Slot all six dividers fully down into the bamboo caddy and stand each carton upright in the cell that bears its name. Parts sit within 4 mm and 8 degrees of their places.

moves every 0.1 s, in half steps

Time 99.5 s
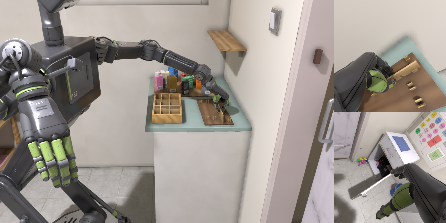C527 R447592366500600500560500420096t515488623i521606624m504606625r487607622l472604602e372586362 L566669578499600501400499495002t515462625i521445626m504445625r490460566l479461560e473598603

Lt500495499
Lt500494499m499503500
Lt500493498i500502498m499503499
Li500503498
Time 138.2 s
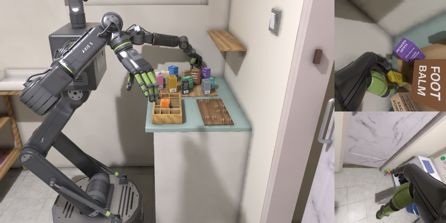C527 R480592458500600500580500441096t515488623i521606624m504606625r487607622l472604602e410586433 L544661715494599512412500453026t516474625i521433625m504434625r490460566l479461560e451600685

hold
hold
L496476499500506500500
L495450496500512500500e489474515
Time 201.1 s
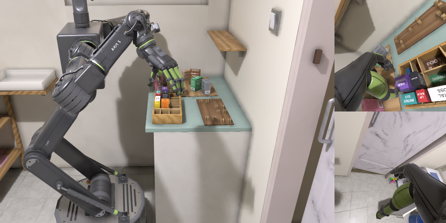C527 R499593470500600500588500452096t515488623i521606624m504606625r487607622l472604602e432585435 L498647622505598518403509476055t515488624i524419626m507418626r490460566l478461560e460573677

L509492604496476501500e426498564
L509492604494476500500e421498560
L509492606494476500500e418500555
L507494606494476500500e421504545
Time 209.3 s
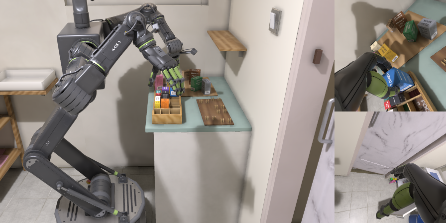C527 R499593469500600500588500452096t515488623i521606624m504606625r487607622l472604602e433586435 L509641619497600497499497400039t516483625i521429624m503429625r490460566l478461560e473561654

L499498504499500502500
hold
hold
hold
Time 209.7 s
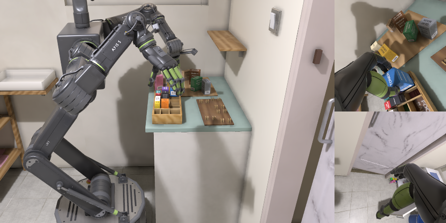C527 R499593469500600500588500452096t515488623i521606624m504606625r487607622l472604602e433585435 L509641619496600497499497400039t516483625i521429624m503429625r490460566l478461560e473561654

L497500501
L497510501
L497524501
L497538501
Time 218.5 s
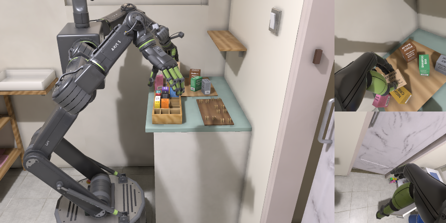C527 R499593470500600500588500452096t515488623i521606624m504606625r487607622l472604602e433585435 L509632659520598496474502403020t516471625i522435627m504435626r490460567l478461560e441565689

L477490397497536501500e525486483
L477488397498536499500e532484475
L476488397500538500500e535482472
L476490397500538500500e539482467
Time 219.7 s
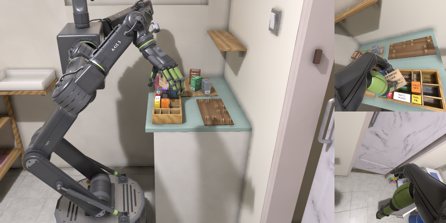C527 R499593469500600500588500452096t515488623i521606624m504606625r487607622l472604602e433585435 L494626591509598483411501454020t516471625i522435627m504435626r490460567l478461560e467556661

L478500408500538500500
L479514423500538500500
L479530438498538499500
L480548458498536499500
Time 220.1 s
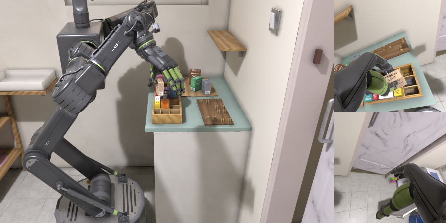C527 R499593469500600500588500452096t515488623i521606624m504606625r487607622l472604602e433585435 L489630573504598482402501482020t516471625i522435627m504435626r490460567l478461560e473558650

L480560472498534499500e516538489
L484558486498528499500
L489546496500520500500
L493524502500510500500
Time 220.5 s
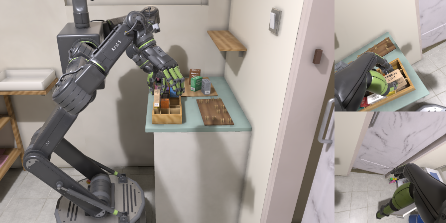C527 R499593469500600500588500452096t515488623i521606624m504606625r487607622l472604602e433585435 L486642569500598481400500503020t516471625i522435627m504435626r490460567l478461560e475566649

hold
hold
hold
L499506502495500496500
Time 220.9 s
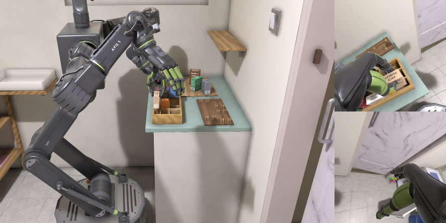C527 R499593469500600500588500452096t515488623i521606624m504606625r487607622l472604602e433585435 L486643569500598480400501504020t516471625i522435627m504435626r490460567l478461560e476566650

L499516502492500493500
L497526501493498496500
L497530501496498499500
L497520501
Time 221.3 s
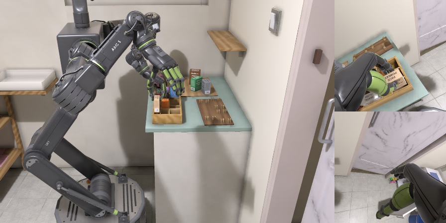C527 R499593469500600500588500452096t515488623i521606624m504606625r487607622l472604602e433585435 L486649569502597476400503503020t516471625i522435627m504435626r490460567l478461560e476573651

hold
hold
hold
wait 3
L497508501e503502492
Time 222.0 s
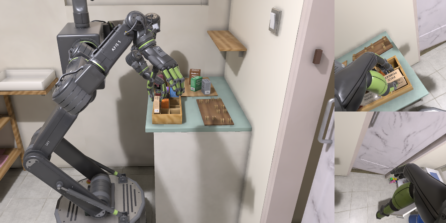C527 R499593469500600500588500452096t515488623i521606624m504606625r487607622l472604602e433585435 L486649569502597476400503503020t516471625i522435627m504435626r490460567l478461560e476574651

L497520501499502497500e504512495
L497536501e505526491
L499548504
L499542504
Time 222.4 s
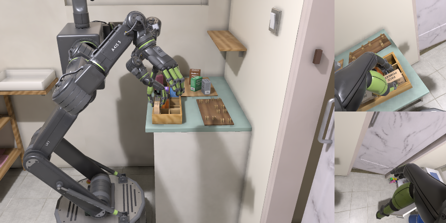C527 R499593469500600500588500452096t515488623i521606624m504606625r487607622l472604602e433585435 L486658569503597476400504504020t516471625i522435627m504435626r490460567l478461560e477579649

L499528502
L499514502
hold
hold
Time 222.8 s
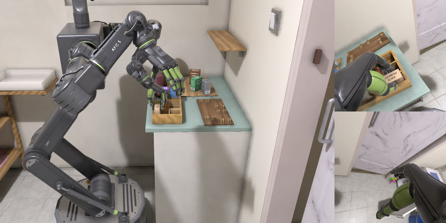C527 R499593469500600500588500452096t515488623i521606624m504606625r487607622l472604602e433585435 L486661569503597476400504505020t516471625i522435627m504435626r490460567l478461560e477582649

Lt498499500i499502499m500502500
Lt499500500i500501500m500501500
Lt500501500i500499500m500499500
L497498501t501502499i500497500m500497499
Lt501504500i500495500m500495500
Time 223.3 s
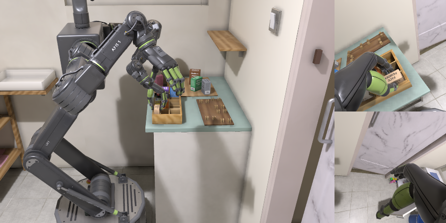C527 R499593469500600500588500452096t515488623i521606624m504606625r487607622l472604602e433585435 L486661569503597476400504504025t516473625i521433627m504433626r490460567l478461560e477582649

Lt500505499i501494499m501494499
Lt499503500i502497499m501497500
Lm501499500r500500499
Li501501500m501501500
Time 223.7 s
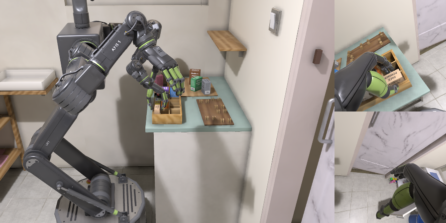C527 R499593469500600500588500452096t515488623i521606624m504606625r487607622l472604602e433585435 L486661569503597476400504504034t516478624i523428626m505428626r490460566l478461560e477582649

hold
L497496501
L497490501
L499482502
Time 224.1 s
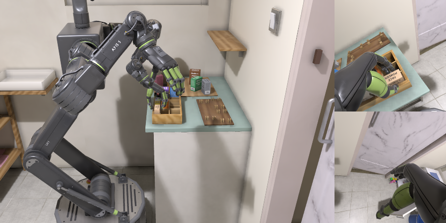C527 R499593469500600500588500452096t515488623i521606624m504606625r487607622l472604602e433585435 L486659569503597476400504505033t516478625i523429626m506429625r490460566l478461559e477582649

L499478502
L497480501
L497486501
hold
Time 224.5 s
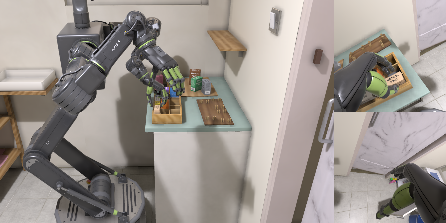C527 R499593469500600500588500452096t515488623i521606624m504606625r487607622l472604602e433585435 L486656569503597476400504504033t516478625i523429626m506429625r490460566l478461559e477580650

hold
hold
L512488508t499508500i500492500m500492500e497480503
L530476517502498501500
L551470536
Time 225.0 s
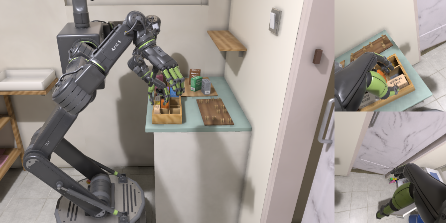C527 R499593469500600500588500452096t515488623i521606624m504606625r487607622l472604602e433585435 L489654571503597477400504504045t515483625i523423626m506423625r490460566l478461559e476576652

L564474555504496501500t500502500
L567480571504494499500e468464551
L565488577506494500500e468468544
L562494578506492500500e470478540
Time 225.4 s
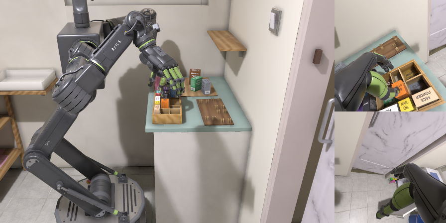C527 R499593470500600500588500452096t515488623i521606624m504606625r487607622l472604602e433585435 L504650584503598480400504500049t515485625i523421626m506421625r490460566l478461559e470569663

L560496579506492500500e470484539
L561498582506494500500e475486532
L561498582506494502500e475488530
L561500584506492502500e477508532
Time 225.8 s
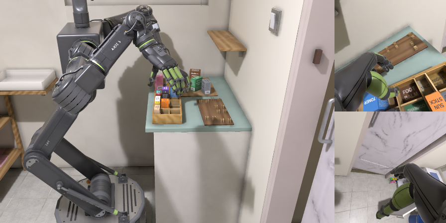C527 R499593469500600500588500452096t515488623i521606624m504606625r487607622l472604602e433585435 L518650602503599485400503495049t515485625i523421626m506421625r490460566l478461559e464565670

L561500584506492500500e480514527
L561498582506492500500e484518524
L561498582506492500500e487520519
L559500581506492502500e496508507
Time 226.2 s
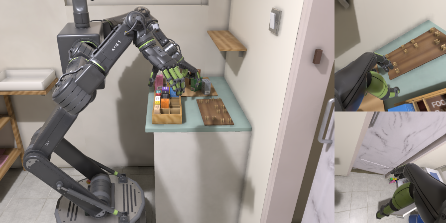C527 R499593469500600500588500452096t515488623i521606624m504606625r487607622l472604602e433586435 L532650619503599490401502490049t515485625i523421626m506421625r490460566l478461559e460569675

L559500581506494500500
L561498582508494501500e502514501
L560502586508492503500e504522499
L556504584508490503500e511524493
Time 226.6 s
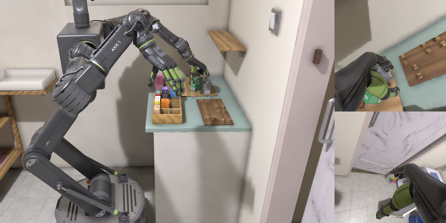C527 R499593469500600500588500452096t515488623i521606624m504606625r487607622l472604602e432586435 L544651635502600494401501486049t515485625i523421626m506421625r490460566l478461559e461572675

L554504579508490501500e518518485
L539508566509490503500e516512482
L525506546508490503500
L509504524
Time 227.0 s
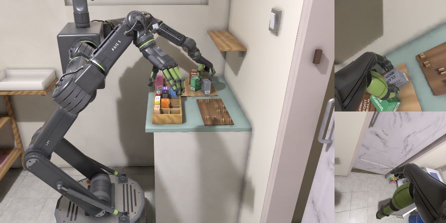C527 R499593470500600500588500452096t515488623i521606624m504606625r487607622l472604602e432585435 L554653651499600501403500478049t515485625i523421626m506421625r490460566l478461559e464575672

L501500509503498499500
hold
hold
L503506505500498500500
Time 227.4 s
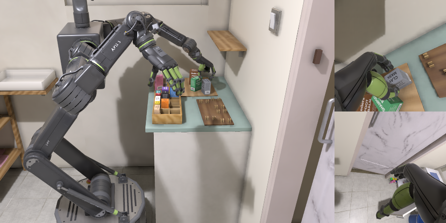C527 R499593469500600500588500452096t515488623i521606624m504606625r487607622l472604602e432586435 L555653652500600502403500477049t515485625i523421626m506421625r490460566l478461559e464575672

L507514511500496500500
L506522508
L501522504
L497514501
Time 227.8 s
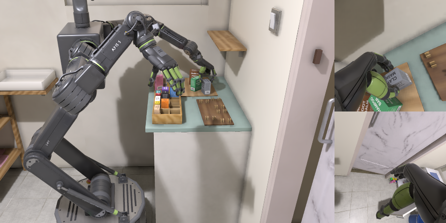C527 R499593469500600500588500452096t515488623i521606624m504606625r487607622l472604602e432586435 L556657653499600502403500475049t515485625i523421626m506421625r490460566l478461559e465578671

hold
hold
Lt501491500i498506500m498507500
Li498509500m498509500
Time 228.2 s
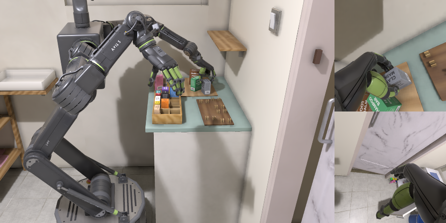C527 R499593469500600500588500452096t515488623i521606624m504606625r487607622l472604602e432586435 L556658653500600502403500475041t515481625i522425626m505425626r490460566l478461559e466579671

Lt501493500
hold
Lt501497499i499503499m500504499
Lt501495499i499504499m499505499
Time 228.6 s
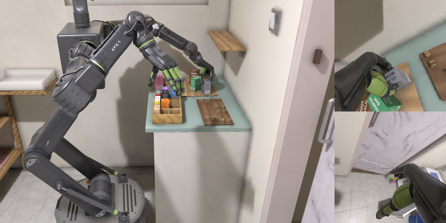C527 R499593469500600500588500452096t515488623i521606624m504606625r487607622l472604602e432586435 L556658653500600502403500475034t516479625i521429626m504430626r490460566l478461559e466579671

Lt501493498i499505498m499505498
Lt501491498
Lt500489498i500505499
Lt500488498m502503499
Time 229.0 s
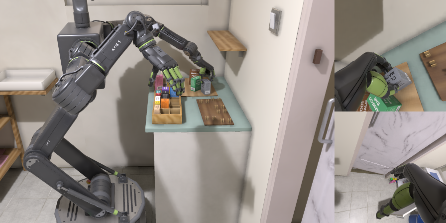C527 R499593469500600500588500452096t515488623i521606624m504606625r487607622l472604602e432586435 L556658653500600502403500475032t517478624i520430625m503431625r490460566l478461559e466579671

hold
hold
L492484491
L485472476
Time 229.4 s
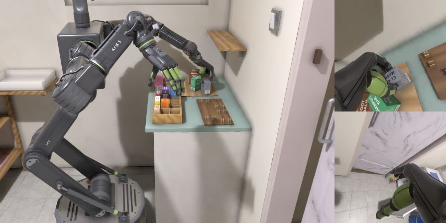C527 R499593470500600500588500452096t515488623i521606624m504606625r487607622l472604602e432586435 L556657652500600502403500475032t517477624i521429625m505430625r490460566l478461559e465578671

L470466452500504500500
L454466430500506500500e492464504
L445468420500508500500e493464502
L441470419500508500500e493472502
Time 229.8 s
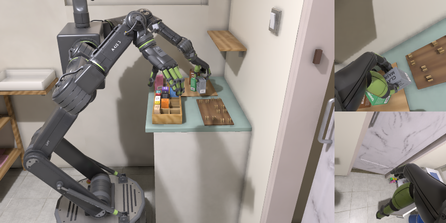C527 R499593469500600500588500452096t515488623i521606624m504606625r487607622l472604602e432586435 L547650639500600502402501479032t517477624i521429625m505430625r490460566l478461559e463571672

L440474421500508500500e496476499
L440474421498510499500e500476494
L439476418497510501500e504476489
L438476420499508502500
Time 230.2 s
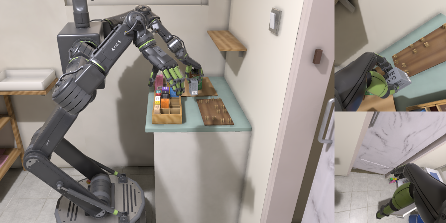C527 R499593469500600500588500452096t515488623i521606624m504606625r487607622l472604602e432585435 L533645619501600501401501486032t517477624i521429625m505430625r490460566l478461559e463566671

L439474418499508502500
L440474421499510502500
L440474421500510500500
L440474421500510500500e519478462
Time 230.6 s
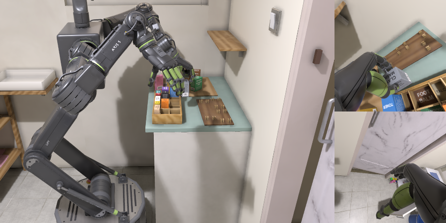C527 R499593469500600500588500452096t515488623i521606624m504606625r487607622l472604602e432585435 L522640604501600501400501492032t517477624i521429625m505430625r490460566l478461559e465562667

L440474421500510500500e519472456
L438474420499508502500e521476450
L438476420499508502500e522480446
L440478421500510500500e524482442
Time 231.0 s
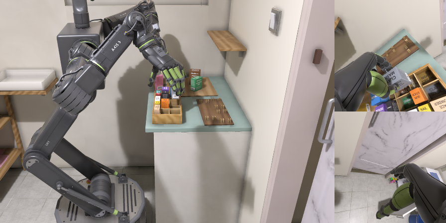C527 R499593469500600500588500452096t515488623i521606624m504606625r487607622l472604602e433586435 L507635584501600501400501499032t517477624i521429625m505430625r490460566l478461559e470557656

L440486421500510500500e525488437
L443496424498508499500e525494432
L456510441
L472518463499504502500
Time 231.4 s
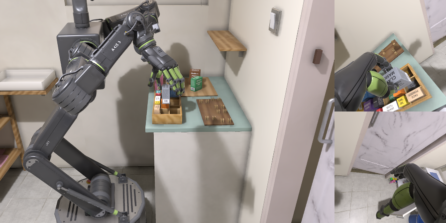C527 R499593469500600500588500452096t515488623i521606624m504606625r487607622l472604602e433585435 L497635569501600501400501504032t517477624i521429625m505430625r490460566l478461559e475556643

L486512485499502502500
hold
hold
hold
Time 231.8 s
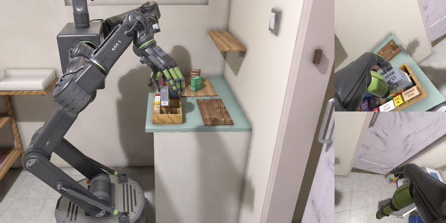C527 R499593470500600500588500452096t515488623i521606624m504606625r487607622l472604602e433585435 L496636568500600501400500504032t517477624i521429625m505430625r490460566l478461559e476557641

L499518502
L499536502502498501500
L499544502
L499540502
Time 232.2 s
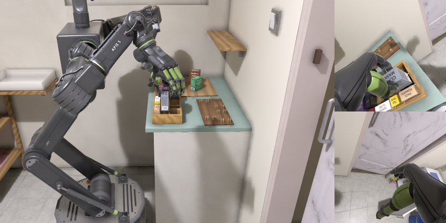C527 R499593469500600500588500452096t515488623i521606624m504606625r487607622l472604602e433585435 L496644568500600502400500503032t517477624i521429625m505430625r490460566l478461559e478562639

L499524502500500500500
hold
hold
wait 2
L497498501
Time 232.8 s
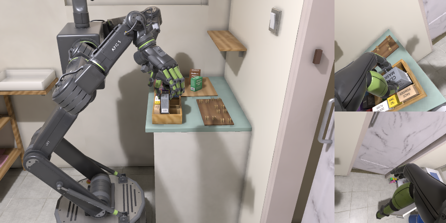C527 R499593469500600500588500452096t515488623i521606624m504606625r487607622l472604602e433585435 L496646569500600502400500504032t517477624i521429625m505430625r490460566l478461559e478564638

L497500501
L496510501
L497520501e504510489
L497534501
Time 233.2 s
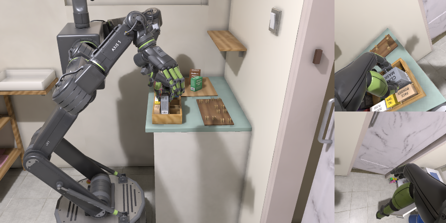C527 R499593469500600500588500452096t515488623i521606624m504606625r487607622l472604602e433585435 L496649568500600502400499504032t517477624i521429625m505430625r490460566l478461559e479565638

L499542502500500500500e509542499
L499536504e507548504
L499524504e504538506
L497510501
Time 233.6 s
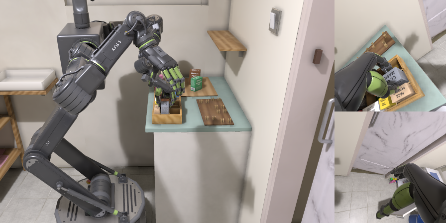C527 R499593470500600500588500452096t515488623i521606624m504606625r487607622l472604602e433585435 L496657569499600502400499504032t516477624i521429625m505430625r490460566l478461559e480574638

L497502501
Lt498499500i501501500m499501500
Lt498498500i501502500m498501500
Lm499501500
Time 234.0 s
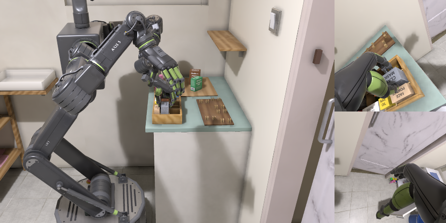C527 R499593469500600500588500452096t515488623i521606624m504606625r487607622l472604602e433585435 L496657568499600502400499504034t516478624i522429626m503429626r490460566l478461559e480574638

Lt500499500i499501500m500501500
Lt501501500i499499500m501500500
Lt501503500i499497500m501497500
Lt500504500i500496500m501496500
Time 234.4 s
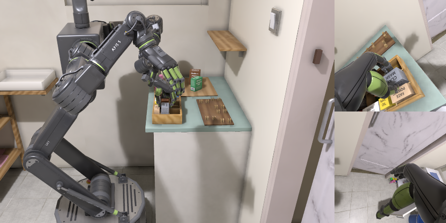C527 R499593469500600500588500452096t515488623i521606624m504606625r487607622l472604602e433585435 L496657569499600502400499504036t516478624i521427626m504428626r490460566l478461559e480574638

Lt500504500
Lt500504500i500499499m500498499
Lt500505500
hold
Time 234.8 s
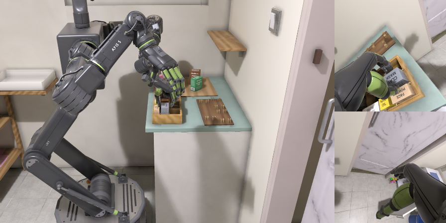C527 R499593469500600500588500452096t515488623i521606624m504606625r487607622l472604602e433585435 L496657569500600502400499504040t516480624i521425625m504424625r490460566l478461559e480574638

Lt500505500
Lt500505501i500500501
L496494501
L496488501
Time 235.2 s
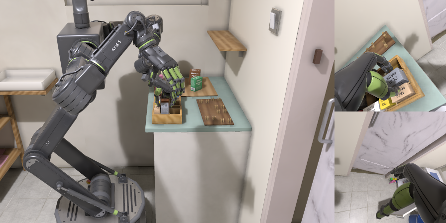C527 R499593469500600500588500452096t515488623i521606624m504606625r487607622l472604602e433585435 L496656569499600502400499504045t516484625i521425626m504424625r490460566l478461559e480574638

L497482501t500501500i501500500
L497480501t499498500i502499500m501500501
L497486503
Li502499500m501500500
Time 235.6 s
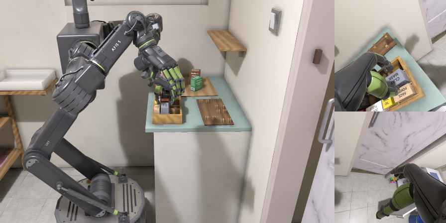C527 R499593469500600500588500452096t515488623i521606624m504606625r487607622l472604602e433585435 L496653569499600502400499504044t515483625i523424626m505424626r490460566l478461559e480572639

hold
hold
L505488516500504500500t500502500i500498500m501497500
L513478536500512500500
L524472561498518499500e471468575
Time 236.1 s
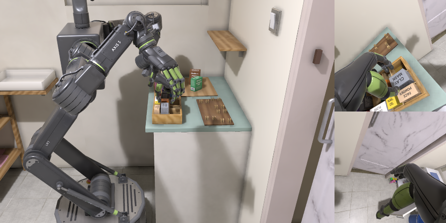C527 R499593469500600500588500452096t515488623i521606624m504606625r487607622l472604602e433585435 L497652571499600502400499506046t515484625i524423626m506423625r490460566l478461559e478570644

L532470580498522499500e456464593
L536474592500524500500e445470600
L538482595500524500500e442480592
L540486596500522500500e440486583
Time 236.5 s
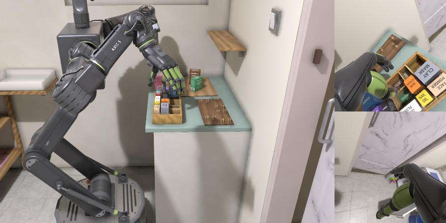C527 R499593470500600500588500452096t515488623i521606624m504606625r487607622l472604602e433585435 L506647591500600502403499524048t515485625i523422626m507421625r490460566l478461559e467564664

L540492596500520500500e440486571
L540496594500518500500e442500565
L540496594498518499500e447516558
L539496597500518500500e448522554
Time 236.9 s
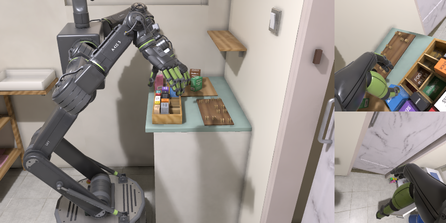C527 R499593469500600500588500452096t515488623i521606624m504606625r487607622l472604602e433585435 L515646611499600501408499538048t515485625i523422626m507421625r490460566l478461559e455564679

L537498597500518500500e456530544
L539498597500518500500e463528534
L539498597500520500500
L540500596501520498500
